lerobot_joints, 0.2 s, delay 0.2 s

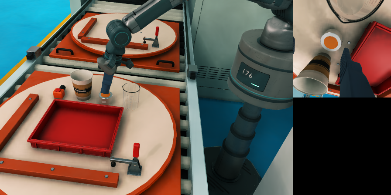R joints 21 71 53 -5 45 22, 754 -296 144, 16 -13 -98, 64 77 0, 90. Torso joints 388. Camera 1185 420 738, -54 -59 -60, -77 63 8
{"j1.pos": 21.1, "j2.pos": 70.7, "j3.pos": 53.2, "j4.pos": -5.1, "j5.pos": 44.8, "j6.pos": 22.3, "grip.pos": 100, "t1.pos": 388.3}

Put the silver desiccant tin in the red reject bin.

{"j1.pos": 21.0, "j2.pos": 76.4, "j3.pos": 47.3, "j4.pos": -5.1, "j5.pos": 45.0, "j6.pos": 22.4, "grip.pos": 100, "t1.pos": 388.2}
